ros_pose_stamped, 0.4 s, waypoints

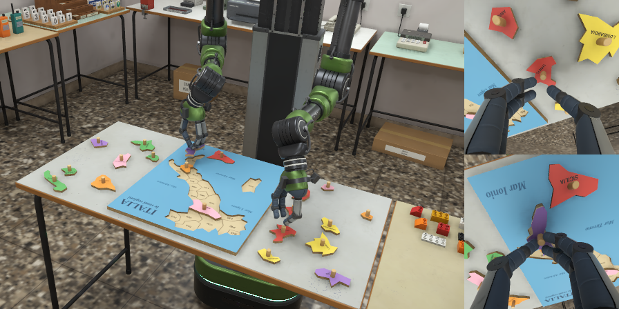R 299 -196 75, 11 8 -99, 27 96 11, 4, tips 0 -12 146, 12 11 147, -12 6 146. L 554 182 63, 4 -12 -99, 70 71 -5, 16, tips 0 17 145, 12 -16 147, -12 -16 147. Base. Camera 1589 337 828, -83 -25 -49, -33 94 6
right_pose: {position: {x: 0.2989, y: -0.1964, z: 0.0751}, orientation: {x: 0.138, y: 0.988, z: 0.046, w: 0.050}}
right_gripper: {position: 0.0037}
right_thumb: {thumb_x: 0.0000, thumb_y: -0.0122, thumb_z: 0.1455}
right_index: {index_x: 0.0115, index_y: 0.0107, index_z: 0.1470}
right_middle: {middle_x: -0.0115, middle_y: 0.0064, middle_z: 0.1457}
left_pose: {position: {x: 0.5542, y: 0.1815, z: 0.0634}, orientation: {x: 0.377, y: 0.924, z: -0.046, w: 0.042}}
left_gripper: {position: 0.0157}
left_thumb: {thumb_x: 0.0000, thumb_y: 0.0170, thumb_z: 0.1453}
left_index: {index_x: 0.0115, index_y: -0.0162, index_z: 0.1465}
left_middle: {middle_x: -0.0115, middle_y: -0.0155, middle_z: 0.1467}
base: {forward: 0.0000, left: 0.0000, turn_left: 0.000}

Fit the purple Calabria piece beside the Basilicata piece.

right_pose: {position: {x: 0.2992, y: -0.1947, z: 0.0527}, orientation: {x: 0.151, y: 0.986, z: 0.032, w: 0.064}}
right_gripper: {position: 0.0000}
right_thumb: {thumb_x: 0.0000, thumb_y: -0.0106, thumb_z: 0.1451}
right_index: {index_x: 0.0115, index_y: 0.0070, index_z: 0.1456}
right_middle: {middle_x: -0.0115, middle_y: 0.0073, middle_z: 0.1462}
left_pose: {position: {x: 0.5540, y: 0.1824, z: 0.0488}, orientation: {x: 0.377, y: 0.924, z: -0.046, w: 0.042}}
left_gripper: {position: 0.0161}
left_thumb: {thumb_x: 0.0000, thumb_y: 0.0173, thumb_z: 0.1457}
left_index: {index_x: 0.0115, index_y: -0.0168, index_z: 0.1473}
left_middle: {middle_x: -0.0115, middle_y: -0.0154, middle_z: 0.1468}
